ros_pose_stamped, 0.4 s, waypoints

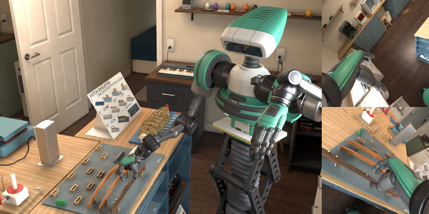R 473 -254 93, 0 0 -100, 50 -86 0, 30, tips 15 24 125, 23 69 126, 6 69 125, -10 40 66, -22 39 60. L 370 335 486, -1 0 -100, -99 -16 1, 96, tips 15 12 123, 21 -106 124, 4 -106 125, -12 -107 122, -28 -104 102. Base. Camera 1248 894 1074, -59 -70 -42, -76 65 -1
right_pose: {position: {x: 0.4734, y: -0.2535, z: 0.0930}, orientation: {x: -0.965, y: -0.261, z: -0.001, w: 0.000}}
right_gripper: {position: 0.0296}
right_thumb: {thumb_x: 0.0148, thumb_y: 0.0245, thumb_z: 0.1245}
right_index: {index_x: 0.0233, index_y: 0.0693, index_z: 0.1255}
right_middle: {middle_x: 0.0061, middle_y: 0.0689, middle_z: 0.1254}
right_ring: {ring_x: -0.0099, ring_y: 0.0402, ring_z: 0.0658}
right_little: {little_x: -0.0215, little_y: 0.0386, little_z: 0.0599}
left_pose: {position: {x: 0.3699, y: 0.3352, z: 0.4859}, orientation: {x: 0.763, y: -0.647, z: -0.003, w: 0.001}}
left_gripper: {position: 0.0960}
left_thumb: {thumb_x: 0.0151, thumb_y: 0.0121, thumb_z: 0.1231}
left_index: {index_x: 0.0211, index_y: -0.1057, index_z: 0.1242}
left_middle: {middle_x: 0.0040, middle_y: -0.1062, middle_z: 0.1253}
left_ring: {ring_x: -0.0125, ring_y: -0.1069, ring_z: 0.1215}
left_little: {little_x: -0.0281, little_y: -0.1044, little_z: 0.1022}
base: {forward: 0.0000, left: 0.0000, turn_left: 0.000}

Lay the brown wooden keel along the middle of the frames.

right_pose: {position: {x: 0.4734, y: -0.2533, z: 0.0694}, orientation: {x: -0.964, y: -0.265, z: 0.001, w: 0.002}}
right_gripper: {position: 0.0189}
right_thumb: {thumb_x: 0.0149, thumb_y: 0.0294, thumb_z: 0.1240}
right_index: {index_x: 0.0233, index_y: 0.0641, index_z: 0.1250}
right_middle: {middle_x: 0.0061, middle_y: 0.0642, middle_z: 0.1249}
right_ring: {ring_x: -0.0099, ring_y: 0.0410, ring_z: 0.0653}
right_little: {little_x: -0.0215, little_y: 0.0386, little_z: 0.0589}
